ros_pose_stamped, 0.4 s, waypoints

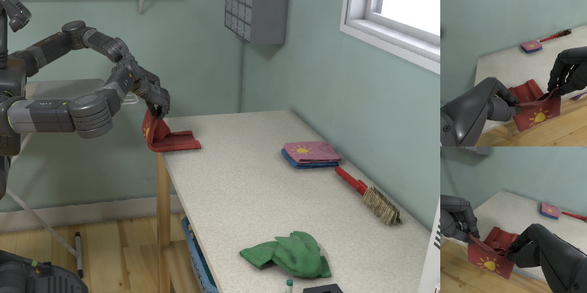R 527 -54 1005, 1 42 -91, 100 1 1, 0, tips 15 38 126, 20 53 126, 4 52 127, -13 47 121, -28 49 109. L 526 55 1003, 2 -42 -91, -100 -1 -1, 0, tips 14 -38 126, 22 -50 126, 4 -52 125, -13 -47 122, -28 -49 109. Base. Camera 252 -1758 1638, 26 88 -40, 96 -27 3
right_pose: {position: {x: 0.5272, y: -0.0538, z: 1.0050}, orientation: {x: -0.685, y: -0.696, z: -0.156, w: 0.149}}
right_gripper: {position: 0.0000}
right_thumb: {thumb_x: 0.0145, thumb_y: 0.0379, thumb_z: 0.1256}
right_index: {index_x: 0.0198, index_y: 0.0528, index_z: 0.1262}
right_middle: {middle_x: 0.0039, middle_y: 0.0522, middle_z: 0.1266}
right_ring: {ring_x: -0.0126, ring_y: 0.0467, ring_z: 0.1214}
right_little: {little_x: -0.0275, little_y: 0.0487, little_z: 0.1091}
left_pose: {position: {x: 0.5262, y: 0.0549, z: 1.0032}, orientation: {x: 0.693, y: -0.688, z: 0.157, w: 0.147}}
left_gripper: {position: 0.0000}
left_thumb: {thumb_x: 0.0145, thumb_y: -0.0380, thumb_z: 0.1255}
left_index: {index_x: 0.0217, index_y: -0.0504, index_z: 0.1256}
left_middle: {middle_x: 0.0039, middle_y: -0.0516, middle_z: 0.1253}
left_ring: {ring_x: -0.0130, ring_y: -0.0472, ring_z: 0.1219}
left_little: {little_x: -0.0280, little_y: -0.0485, little_z: 0.1094}
base: {forward: 0.0000, left: 0.0000, turn_left: 0.000}

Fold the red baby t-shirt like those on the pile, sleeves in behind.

right_pose: {position: {x: 0.5522, y: -0.0549, z: 0.9961}, orientation: {x: -0.694, y: -0.684, z: -0.114, w: 0.191}}
right_thumb: {thumb_x: 0.0172, thumb_y: 0.0604, thumb_z: 0.1170}
right_index: {index_x: 0.0195, index_y: 0.0394, index_z: 0.1212}
right_middle: {middle_x: 0.0044, middle_y: 0.0454, middle_z: 0.1234}
right_little: {little_x: -0.0275, little_y: 0.0495, little_z: 0.1090}
left_pose: {position: {x: 0.5511, y: 0.0534, z: 0.9951}, orientation: {x: 0.702, y: -0.678, z: 0.114, w: 0.188}}
left_thumb: {thumb_x: 0.0170, thumb_y: -0.0600, thumb_z: 0.1175}
left_index: {index_x: 0.0198, index_y: -0.0382, index_z: 0.1210}
left_middle: {middle_x: 0.0044, middle_y: -0.0468, middle_z: 0.1232}
left_ring: {ring_x: -0.0130, ring_y: -0.0476, ring_z: 0.1215}
left_little: {little_x: -0.0279, little_y: -0.0485, little_z: 0.1094}
base: {forward: 0.0001, left: 0.0000, turn_left: 0.000}
